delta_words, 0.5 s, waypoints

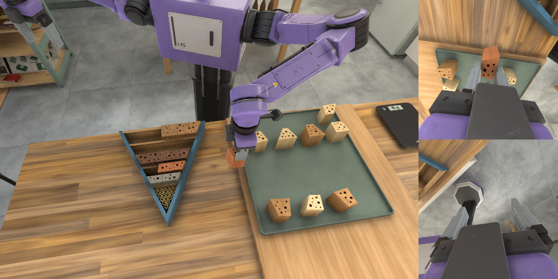R -523 435 673, 0 100 0, -96 0 30, 94. L 87 588 358, 1 100 0, -12 0 99, 31. Base. Camera 787, 0 83 56, 100 0 0

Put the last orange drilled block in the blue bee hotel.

R right 0 tipaway 0 L left 207 down 5 away 2 ccw 2 close 31 B500500500
